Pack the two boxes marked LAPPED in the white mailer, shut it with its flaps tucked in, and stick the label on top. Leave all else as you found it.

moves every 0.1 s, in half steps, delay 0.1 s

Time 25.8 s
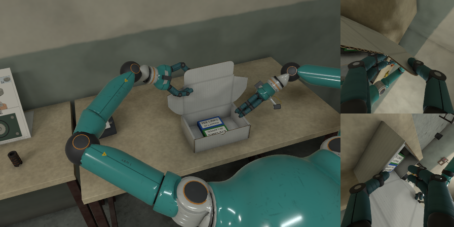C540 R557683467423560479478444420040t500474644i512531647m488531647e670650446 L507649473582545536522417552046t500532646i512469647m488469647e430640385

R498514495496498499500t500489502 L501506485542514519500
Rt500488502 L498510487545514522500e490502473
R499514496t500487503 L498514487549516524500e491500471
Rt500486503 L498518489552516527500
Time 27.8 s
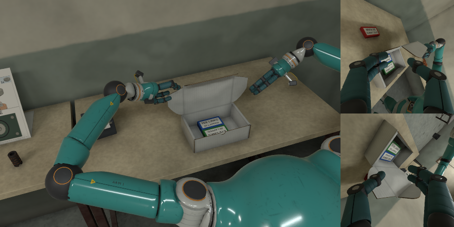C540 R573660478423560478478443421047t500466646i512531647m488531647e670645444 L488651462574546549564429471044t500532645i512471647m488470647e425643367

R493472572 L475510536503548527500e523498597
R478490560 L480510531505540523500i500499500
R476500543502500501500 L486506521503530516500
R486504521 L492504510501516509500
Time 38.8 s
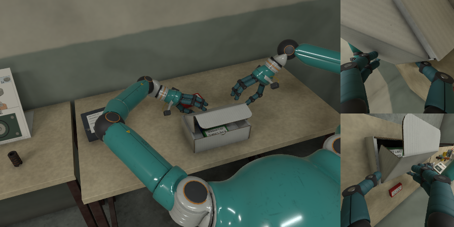C540 R560666471441579486426440469067t500456645i512538646m488543647e661639450 L516684473587547487464580549081t500549645i512450646m488452647e444644410

R492450416516506461500
R475472387516506461500i500503500e438432508
R467484378516504461500i500502500e421424506 L502506494505502504500i500503500
R467502380516506461500 L503506492509502505500
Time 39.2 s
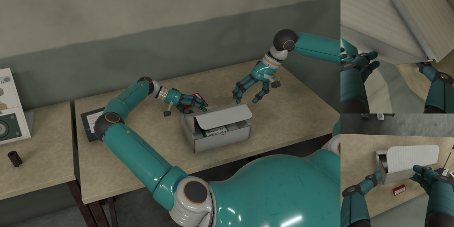C540 R558658453462592497413463467069t500456645i512542646m488543647e653629451 L516684473587547487464579549081t500549645i512450646m488452647e444644410

R463528389517506459500e378442516 L503506492509500503500
R462550406515506463500e369460517 L503506492511500504500i500504501
R466564424513504469500e370486519 L502506494511500504500
R476570449510502478500e398504517 L503506492511502504500t500500501i500504501
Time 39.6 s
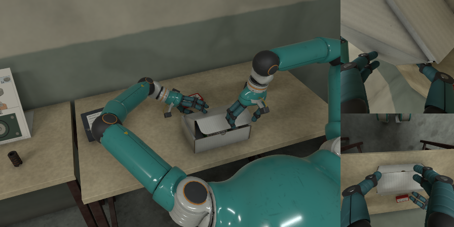C540 R550665431489599511405493468069t500456645i512543646m488543647e629616454 L516685472586550491462575555081t500549645i512451646m488452647e443643408

R485574478503502491500e443518516 L502506494511502504500
R492568497 L502506494509502505500i500504500
R499558504 L502504494507500505500
R499540504 Lt500499500
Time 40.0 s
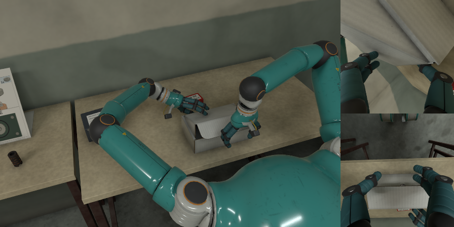C540 R547680427496599514405500469069t500456645i512543646m488543647e614619457 L516685471585553494461570560081t500550646i512452647m488452647e442643406

hold
hold
hold
R497500509 Lt500498499
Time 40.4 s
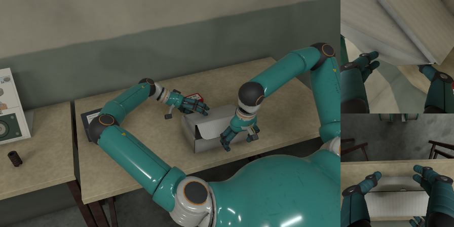C540 R547684427496599514405500469069t500456645i512543646m488543647e613622459 L516685471585553495460569560081t500550646i512452647m488452647e441642405

R495500520
R493500525 L500504500498502499500
R491500526 L500502500494502498500t500498500
R490500528 L499500502490500499500t500498500
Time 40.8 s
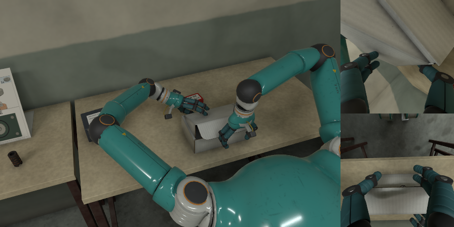C540 R546684432496599513405500469069t500456645i512543646m488543647e614623460 L516686471585552493461571559080t500549645i512452647m488452647e442643406

R489500530 L499498504486500497500t500498500
R489500532 L499498504484500496500
R488498534 L501500504487500495500
R489498532e504502501 L501500504489502496500
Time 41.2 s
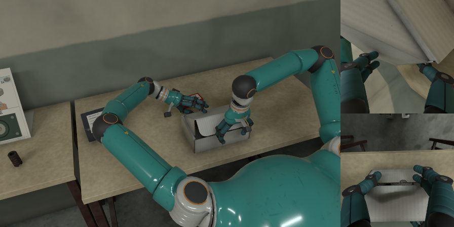C540 R544684438496599513405501469069t500456645i512543646m488542647e614626461 L516684472587548488464578551081t500550645i512452646m488452647e443644409

R489498532e504502501 L499502502488502498500t500497501
R489500530e501504503 L499502502490500499500i500504501
R490502528
R491502518 L502504494506502502500t500497500i500505501
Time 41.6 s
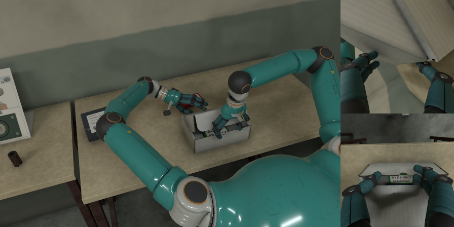C540 R542684444496599514405501469069t500456645i512543646m488542647e615626461 L515684473588546485465582546081t500549646i512450647m488452647e445645411

R495504509 L505506491517502506500
R500502500 L505508487524502509500i500506500
R501500496m500502499 L506512483528502510500
R501498492 L506514483530502511500t500499500i500506500
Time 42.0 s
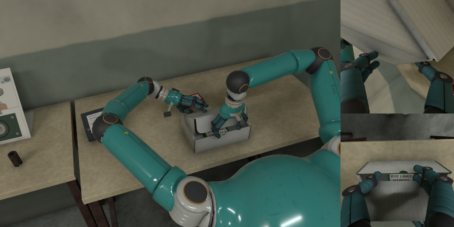C540 R542685445496599514405501469070t500456645i512543646m488543647e614627462 L516685472586551492462573557078t500548646i512452647m488452647e442643407

R503496486 L505512485532500511500
R507496475 L505512487528500512500t500500499
R511494468 L504512489526502509500t500501500
R513490464m500499500 L504514489526502509500i500503501
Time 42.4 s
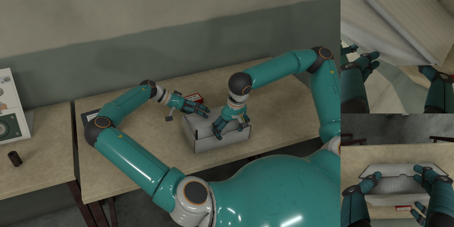C540 R543685441496599514405500469070t500456645i512543646m488544646e614626461 L516686470582557502458559568078t500548645i512454646m488452647e439642402

R511482468 L504514489526500509500i500502501
R507472475 L503512491526500509500i500500501
R504462484 L503512492524502509500i500499500
R503458492e505476485 L502510494517502506500t500499500i500498500
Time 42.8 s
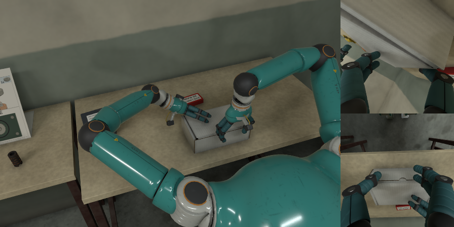C540 R545680435496599514405500469070t500456645i512543646m488544646e615623460 L517689468579560513455543578079t500550645i512455647m488452647e436641397

R501458496 L501506496509500503500e499490491
R501472498 Li500498500e501490496
hold
Lt500498500
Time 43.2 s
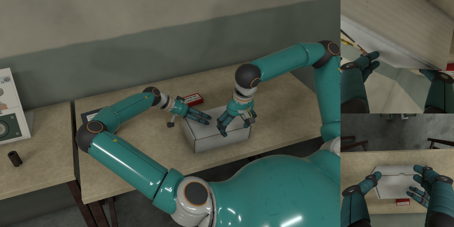C540 R545673434496599514405500469070t500456645i512543646m488543646e615619457 L517689468578561516454538580080t500550645i512453647m488452647e435639395

Li500499500
R502500505t500505500i500496500m500495500 L497498497t500499500i500504500m500504500
R511496523498500499500t500512500i500488500m500487500 L487476495i500512500m500512500
R522492546494500500500t500512500i500488500 L472452496501500503500m500512500
R529490557494502500500t500512500i500488500m500488500 L455436495504500508500t500499500i500512500m500512500
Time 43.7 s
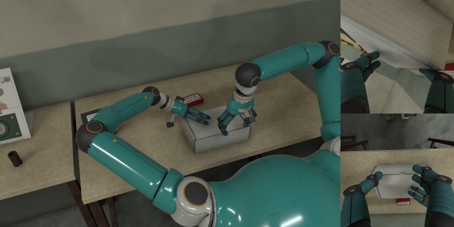C540 R546672436496599513405500469060t500461645i512539647m488539646e617620457 L516688468578561516454537581076t500550645i512457647m488457647e435639394

R531490562494502500500t500510500i500489500m500489500 L439436493509498516500t500493500i500503500m500503500
R530490564494502498500t500506499i500495499m500495500 L417442489515496529500t500479498i500511498m500511498
R532488565494500498500t500502500i500498500 L398454487522496540500t500497500i500503500m500503500
R530488564494500500500t500504500i500497500m500498500 L390462486526494545500t500495500i500504500m500503500
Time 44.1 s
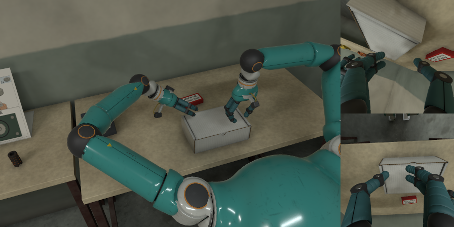C540 R552670449497600508404499471034t500474645i512525646m488525646e627625459 L503675466569569521449526582056t500541645i512467646m488468646e433634385

R530490564494502500500t500514495i500488497m500489497e530512498 L389468484526494547500t500496501m500500501
R530490564494502498500t500502500i500498500m500498500e524508498 L388476481526494547500t500495500
R531488562494502498500t500510497i500491498m500491498e520508499 L387484479526494547500t500495500e480518438
R525490554494500498500t500493503i500504502m500503502 L387494477526494547500t500495499i500503499m500504499e480528438
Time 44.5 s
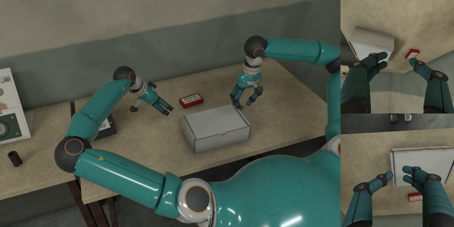C540 R560667465497600502404498472021t500482643i512519645m488520645e634628459 L475668462539583541442487581046t500534645i512471646m488471647e428633368

R521494543496500499500t500494502 L387506472525494549500t500484496i500512497m500512497
R512496526 L388512469526494547500t500497500i500502500m500502500
L391520467526494547500t500502501i500496501m500496501
Ri500501500 L391524467526494547500t500506502
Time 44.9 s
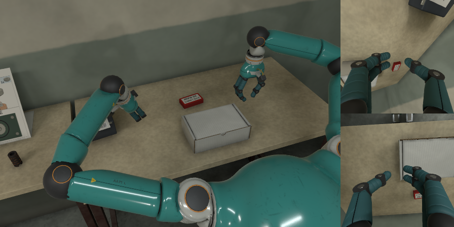C540 R564666472498600499404498472027t500477645i512522647m488522646e635629459 L454669457511583555448457574029t500524643i512478645m488478645e425638356

L393526468526494545500i500496501
L396526469524494545500
L404524470521494542500
L421518476518496534500e510528442
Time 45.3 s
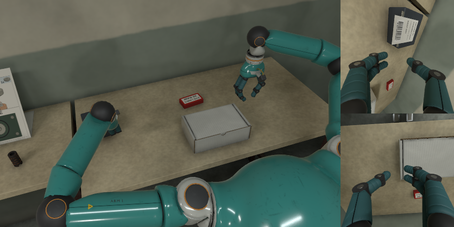C540 R564666472498600500404498472029t500477645i512522647m488522647e635629459 L427674450479567571467427560041t500530645i512471647m488471646e426648334

L440514483515496524500
L469508491508498513500
hold
L500500500
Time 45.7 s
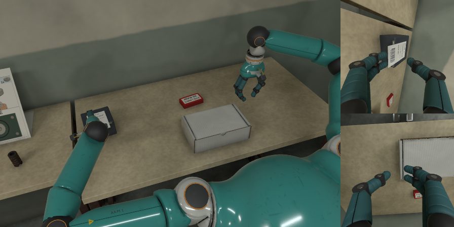C540 R564666472498600500404498472029t500477645i512522647m488522647e635629459 L417677446469558575478418553041t500530645i512471647m488471646e427651329

hold
L501502504t500496500i500504500m500504500
L502520518t500495500i500505500m500505500
L504538531t500495500i500505500m500505500
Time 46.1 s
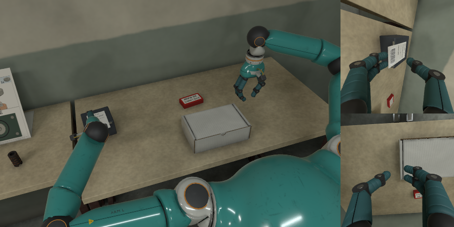C540 R564666472498600500404498472029t500477645i512522647m488522647e635629459 L417677447468557575478418553038t500528645i512473647m488473646e427651329

L506546538t500495500i500505500m500505500
L506544538t500495500i500505500m500505500
L505536534t500495500i500505500m500505500
L503528527t500495500i500505500m500505500
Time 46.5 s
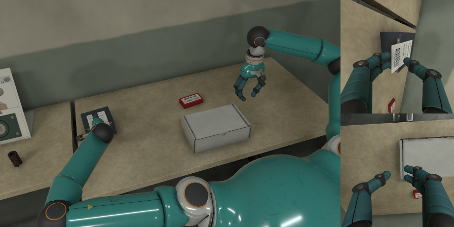C540 R564666472498600500404498472029t500477645i512522647m488522647e635629459 L418686455468558575478418553025t500522645i512479647m488479646e425648337

L501518515t500495500i500505500m500505500
Lt500495500i500505500m500505500
Lt500495500i500505500m500505500
Lt500495500i500505500m500505500
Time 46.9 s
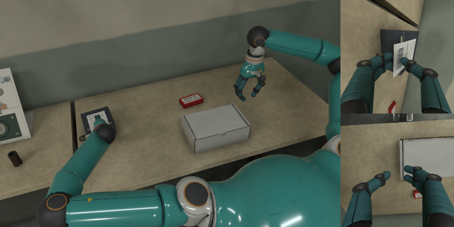C540 R564666472498600500404498472029t500477645i512522647m488522647e635629459 L418690458468558575478418553013t500515645i512485647m488485647e425647341

Lt500495500i500505500m500505500
Lt500495500i500505500m500505500
Lt500501500i500505500m500505500
Lt500501500i500505500m500505500
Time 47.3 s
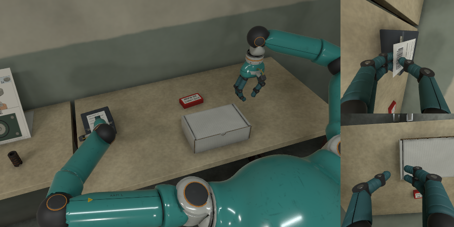C540 R564666472498600500404498472029t500477645i512522647m488522647e635629459 L418689458468557575478418553003t500511646i512491647m488491647e425647341

Lt500498499i500501499m500500499
Lt500494499i500501499m500501499
Li500501499
Lt500496499i500502499
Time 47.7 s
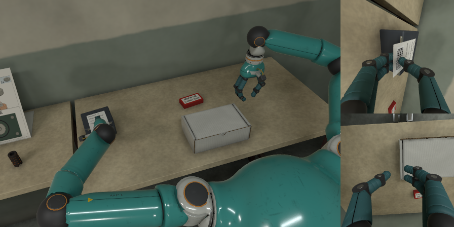C540 R564666472498600500404498472029t500477645i512522647m488522647e635629459 L418689458468557575478418553001t500511646i512492646m488492646e425647341

Lm500502499
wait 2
L499484502
L499466504
L499452502
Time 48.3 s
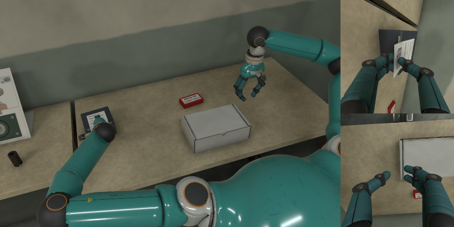C540 R564666472498600500404498472029t500477645i512522647m488522647e635629459 L418687458468558575478418553000t500509646i512493646m488493646e425647341

L501448496t500497499
L502442488500506500500
L509436482500516500500m500502500
L527432473500532500500t500498499e505520463
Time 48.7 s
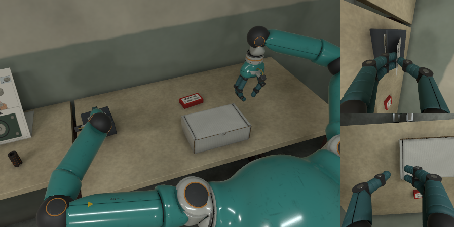C540 R564666472498600500404498472029t500477645i512522647m488522647e635629459 L418676457471558576479418554000t500508645i512493646m488493646e425646339

L548434473500546500500
L580460484500552500500m500502499
L606488500500552500500
L620502509500552500500
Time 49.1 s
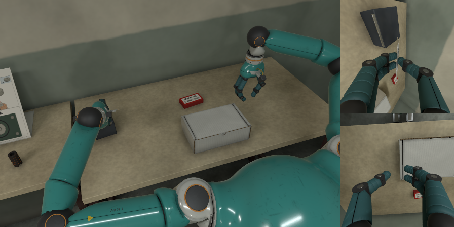C540 R564666472498600500404498472029t500477645i512522647m488522647e635629459 L432665453497558582498418558000t500508645i512493646m488494646e426649333

L622506510500552500500
L620506509500552500500
L619506511500552500500
L619506511500550500500
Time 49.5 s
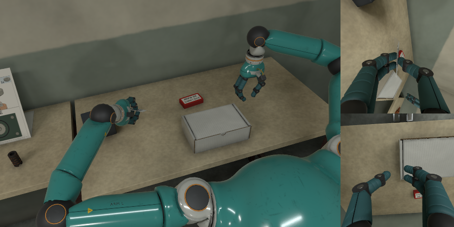C540 R564666472498600500404498472029t500477645i512522647m488522647e635629459 L462666455531558576522418553000t500508645i512493646m488494646e425646340

L621506511500550500500
L622504510500552500500
L621504511500552500500
L619504511500550500500
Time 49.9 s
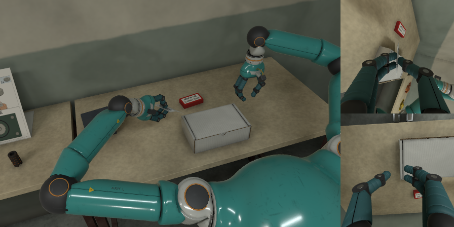C540 R564666472498600500404498472029t500477645i512522647m488522647e635629459 L489667457557558559540418541000t500508645i512493646m488494646e425640355

L621506511501550498500e518468598
L619506511501550498500
L612502513500548500500
L597504509500540500500
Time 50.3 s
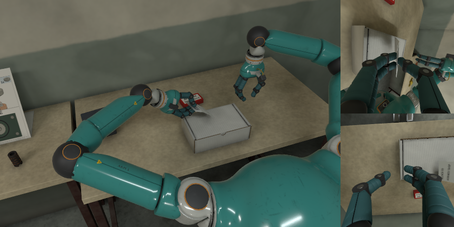C540 R564666472498600500404498472029t500477645i512522647m488522647e635629459 L511668459573557538551418526000t500508645i512493646m488494646e428635371

L576502508500532500500
L541500504501518498500
L513500500
hold
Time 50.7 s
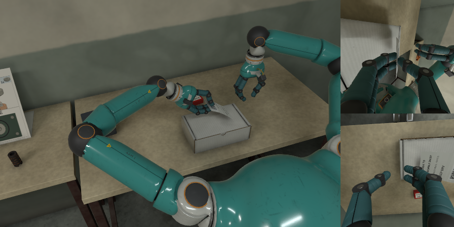C540 R564666472498600500404498472029t500477645i512522647m488522647e635629459 L525668460579557523555418516000t500508645i512493646m488494646e433634388

hold
R484514496 L497522501500498500500e501498498
R466528494 L497540501e498506499
R457536491 L494542500500498500500
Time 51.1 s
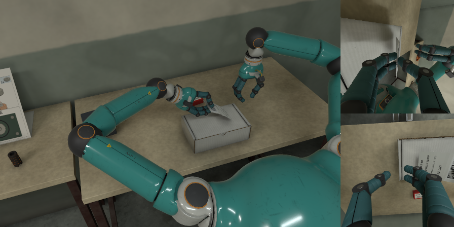C540 R560669471498600500404498472029t500477645i512522647m488522647e633630460 L525672460579557524555418516000t500508645i512493646m488494646e433635387

R455536490 L489536500
R455536488 L488532498
R459536490 L491528497
R467534492499498502500 L494518498
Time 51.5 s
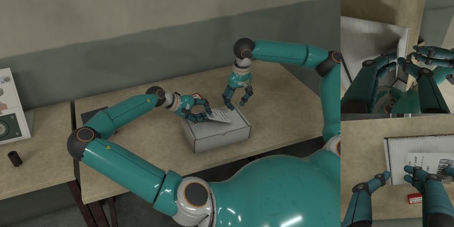C540 R551677469498600500404498472029t500477645i512522647m488522647e625633463 L522679460578557524555418517000t500508645i512493646m488494646e432638387

R477532494 L498506499
R487530495500500500500
R492530497e492506504
R494530500e497506503
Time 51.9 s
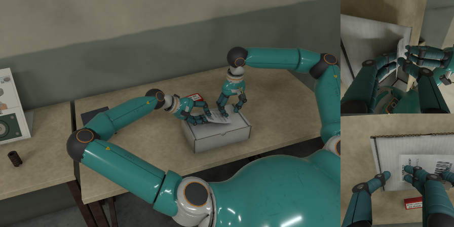C540 R547684468498600500404498471029t500477645i512522647m488522647e622635465 L522680460578557524555418517000t500508645i512493646m488494646e431638387

R496528499
R498518499
hold
Rt500500501
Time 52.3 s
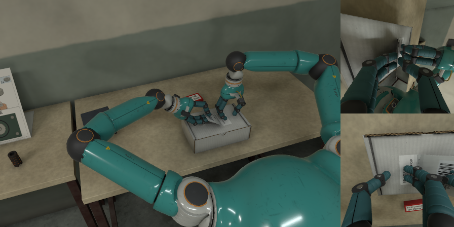C540 R547686468498600500404498471029t500476645i512522647m488522646e622636465 L522680459578557524555418517000t500508645i512493646m488493646e432638387

hold
Lt500499499i500501500
R500512500 Lt500499500i500501500m500501500
L499498502t500501500i500499500m500499500
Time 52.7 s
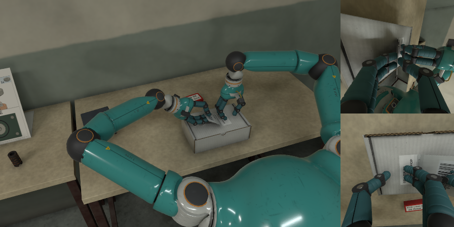C540 R547686468498600501404498471029t500476645i512522647m488522646e622636465 L522680459578557524555418517000t500509645i512494646m488493646e432638387

L499496502t500502500i500497500m500498500
L499496502t500504500i500496500m500496500
Rt500500501 L497496501t500505500i500495500m500496500
Lt500512500i500487500m500487500
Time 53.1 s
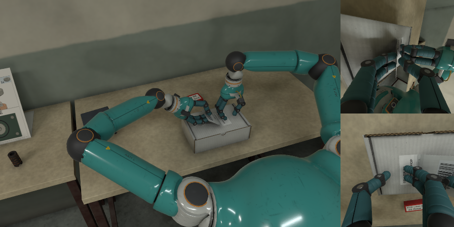C540 R547686468498600501404499471029t500477645i512522647m488522646e622636465 L522679459578557524555418517005t500512645i512490647m488490646e432638387

L492498499t500518500i500478499m500477499
L486498497i500476498m500477498
Rt500499501 L479500494t500509500i500481498m500485499
L473500492i500488498m500498500
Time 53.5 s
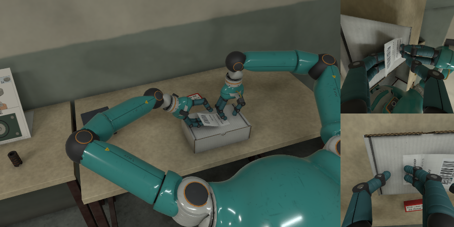C540 R547686468498600501404499471029t500477645i512522647m488523646e622636465 L521679459578557524555418517044t500529645i512468646m488467645e431638386

L465500490i500494499m500504501
L457500489i500498500m500505501
L452492487i500501501
L444482484i500501501
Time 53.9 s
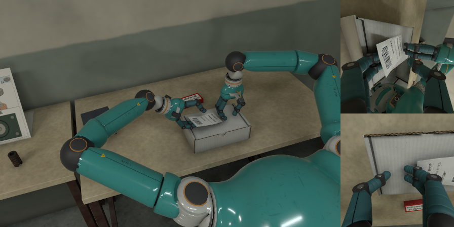C540 R547686468499600501404499471029t500477645i512522647m488523647e622636465 L513678457578557524555418517048t500531645i512463645m488469646e429640380

L437468482i500503501
R500510500 L430460481i500505501
R500496500 L426454480i500505501
R496482499 L426454480i500505501
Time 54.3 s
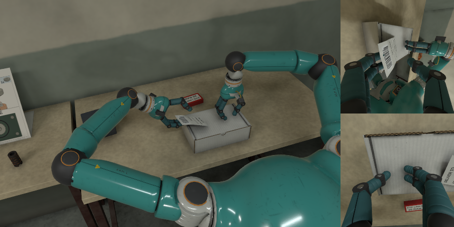C540 R547686468499600500404499471029t500476646i512522647m488523647e622636465 L497670452578557524555418517046t500531645i512466646m488470646e425640368

R472476496 L429452479i500504501
R448480492 L433456478i500504501
R436496490t500501499 L445464482
R439510493e443500499 L457474489i500502500
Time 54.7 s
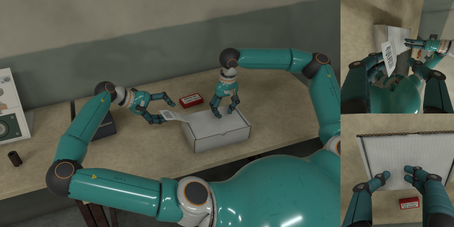C540 R539682467498600500404498471030t500476646i512522647m488523647e616634465 L484661448578557524555418517044t500531645i512470647m488470646e425641362

R463520495e468502499 L479484494
R488522498
R500520500 L502500501i500500499
R500512500
